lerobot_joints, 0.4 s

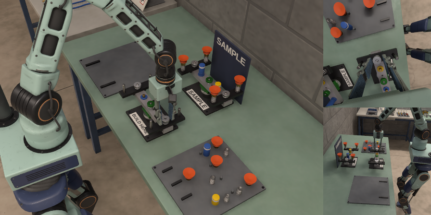R joints -27 25 -36 123 24 39 59, 426 -31 972, 0 0 -100, -100 -8 0, 37. Torso joints 415. Base. Camera 32 -833 1935, 30 63 -72, 90 -43 0
{"j1.pos": -26.8, "j2.pos": 25.2, "j3.pos": -36.4, "j4.pos": 122.5, "j5.pos": 23.8, "j6.pos": 39.1, "j7.pos": 59.3, "grip.pos": 27, "t1.pos": 415.4, "forward.pos": 0.0, "left.pos": 0.0, "turn_left.pos": 0.0}

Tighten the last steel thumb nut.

{"j1.pos": -16.3, "j2.pos": 22.7, "j3.pos": -24.0, "j4.pos": 122.5, "j5.pos": 15.1, "j6.pos": 37.4, "j7.pos": 17.4, "grip.pos": 27, "t1.pos": 415.4, "forward.pos": 0.0, "left.pos": 0.0, "turn_left.pos": 0.0}
